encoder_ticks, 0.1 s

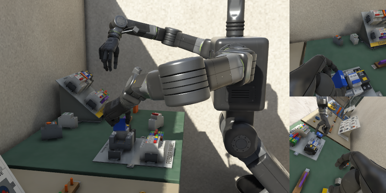R joints 107 43 -91 79 125 -74 -44, 521 -164 284, 0 0 -100, 18 98 0, 52, tips 15 13 124, 24 80 126, 6 80 125, -10 40 66, -21 39 60. L joints 94 66 -108 130 50 -39 97, 411 135 126, -5 -58 -82, -100 -2 7, 26, tips 15 -18 124, 15 -73 125, 6 -45 62, -10 -43 56, -22 -42 51. Torso joints 294. Base. Camera 160 1099 458, 16 -96 -23, -99 -16 1
3267,2536,1013,2945,3465,1209,1543,52,15,13,124,24,80,126,6,80,125,-10,40,66,-21,39,60,3122,2802,824,3528,2616,1606,3148,26,15,-18,124,15,-73,125,6,-45,62,-10,-43,56,-22,-42,51,294,0,0,2048

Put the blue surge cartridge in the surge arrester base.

3267,2536,1013,2944,3464,1209,1543,52,15,13,124,24,80,126,6,80,125,-10,40,66,-21,39,60,3071,2828,836,3506,2610,1717,3175,10,16,-34,121,17,-59,122,7,-44,63,-11,-42,56,-21,-41,52,294,0,0,2048
